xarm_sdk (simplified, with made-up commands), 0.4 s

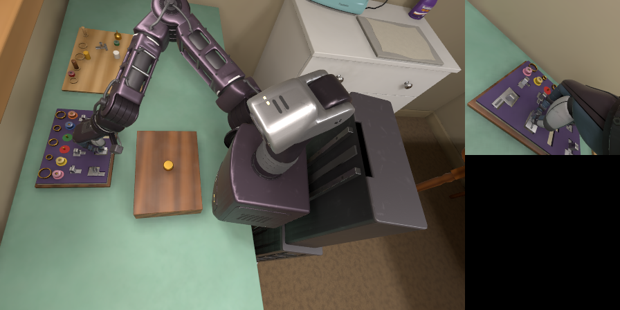R 463 -84 844, -1 -1 -100, 99 16 -1, 2, tips 13 27 105, 14 45 106, 6 37 60, -8 34 53, -18 33 48. Base. Camera 195 201 1490, -16 -47 -87, -97 -9 23
arm.set_servo_cartesian([462.8, -83.7, 844.2, -179.5, 0.5, 99.4])
arm.set_gripper_position(19)
arm.move_thumb(12.8, 26.5, 105.1)
arm.move_index(13.8, 45.3, 106.0)
arm.move_middle(5.7, 36.6, 59.5)
arm.move_ring(-7.9, 33.7, 53.3)
arm.move_little(-17.8, 33.3, 47.5)
base.move(0.0, 0.0, 0.0)

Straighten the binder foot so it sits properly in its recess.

arm.set_servo_cartesian([462.9, -83.4, 840.7, -179.5, 0.5, 99.4])
arm.set_gripper_position(0)
arm.move_thumb(13.4, 32.9, 103.2)
arm.move_index(13.8, 44.7, 105.4)
arm.move_middle(5.7, 36.6, 59.4)
arm.move_ring(-8.0, 33.8, 53.2)
arm.move_little(-17.3, 33.2, 48.3)
base.move(-0.1, -0.1, 0.0)
